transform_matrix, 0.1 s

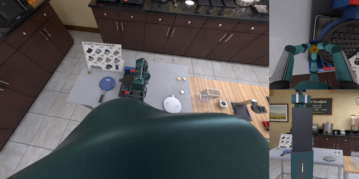R 497 -221 129, 9 13 -99, 76 63 15, 21, tips 0 -19 152, 16 9 152, -16 9 151. Base. Camera 90 -19 902, 41 -13 -90, -30 -95 0
matrix: -0.645 0.759 0.087 0.497 0.762 0.633 0.133 -0.221 0.046 0.153 -0.987 0.129; gripper: 0.021; thumb: 0.000 -0.019 0.152; index: 0.016 0.009 0.152; middle: -0.016 0.009 0.151
base: 0.000 0.000 0.000

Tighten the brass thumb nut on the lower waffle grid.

matrix: -0.237 0.964 0.119 0.497 0.966 0.221 0.131 -0.221 0.100 0.146 -0.984 0.130; gripper: 0.006; thumb: 0.000 0.002 0.141; index: -0.007 -0.005 0.136; middle: 0.006 -0.005 0.136
base: 0.000 0.000 0.001
